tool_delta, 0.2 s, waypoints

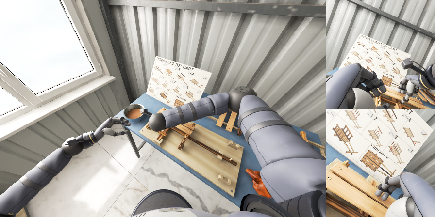R 54 511 382, 14 97 19, 57 -24 79, 40, tips 15 19 125, 24 74 125, 7 74 125, -10 41 64, -22 39 58. L -174 445 294, 95 32 4, -9 38 -92, 20, tips 15 -29 124, 21 -64 126, 4 -64 125, -12 -65 122, -28 -67 110. Base. Camera 579, 0 73 69, 100 0 0

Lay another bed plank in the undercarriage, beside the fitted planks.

R500505481500500500501t500500500i500499500m500500500r500500501l500500501 L500500500500500500501t500501501i500500500m500500500r500500500l500500500 B500500500
